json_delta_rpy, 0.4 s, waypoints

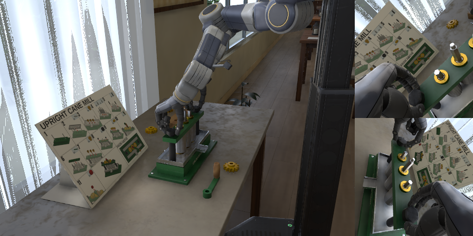R 371 -20 171, 0 0 -100, 72 70 0, 25, tips 14 27 124, 24 68 125, 6 66 125, -10 40 64, -21 39 58. L 430 208 171, 0 1 -100, -90 43 1, 26, tips 16 -25 124, 24 -66 125, 6 -67 125, -10 -40 65, -21 -39 59. Base. Camera 241 1200 622, 15 -91 -37, -99 -15 -3

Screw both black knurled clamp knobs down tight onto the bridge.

{"right": {"position": {"x": 1.1, "y": 1.5, "z": 0.6}, "rotation": {"roll": 0.0, "pitch": 0.2, "yaw": -40.0}, "grip": 0.10, "thumb": {"thumb_x": 3.3, "thumb_y": 22.7, "thumb_z": -7.3}, "index": {"index_x": -1.7, "index_y": -13.2, "index_z": -4.0}, "middle": {"middle_x": 0.2, "middle_y": -11.3, "middle_z": -4.0}, "ring": {"ring_x": 0.0, "ring_y": 0.0, "ring_z": -2.9}, "little": {"little_x": 1.0, "little_y": 0.5, "little_z": -2.8}}, "left": {"position": {"x": 0.7, "y": 0.2, "z": 0.8}, "rotation": {"roll": -0.3, "pitch": 0.0, "yaw": -48.4}, "grip": 0.10, "thumb": {"thumb_x": 1.3, "thumb_y": -23.3, "thumb_z": -7.4}, "index": {"index_x": -1.3, "index_y": 9.6, "index_z": -3.1}, "middle": {"middle_x": 0.1, "middle_y": 9.7, "middle_z": -4.2}, "ring": {"ring_x": 0.0, "ring_y": 0.1, "ring_z": -4.1}, "little": {"little_x": 1.0, "little_y": -0.5, "little_z": -3.0}}, "base": {"forward": -0.1, "left": 0.1, "turn_left": 0.0}}
